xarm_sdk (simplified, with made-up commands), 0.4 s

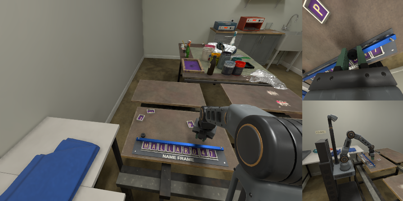R 479 -16 71, 16 -5 -99, -35 -94 -1, 24. Base. Head 9 37. Camera 26 179 628, 78 12 -61, 15 -99 0
arm.set_servo_cartesian([478.7, -15.9, 71.0, -179.4, -9.9, -20.6])
arm.set_gripper_position(216)
base.move(0.0, 0.0, 0.0)
head.move(8.6, 37.5)

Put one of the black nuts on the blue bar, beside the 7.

arm.set_servo_cartesian([461.6, -81.4, 71.4, -179.9, -9.8, -35.9])
arm.set_gripper_position(178)
head.move(8.5, 37.6)
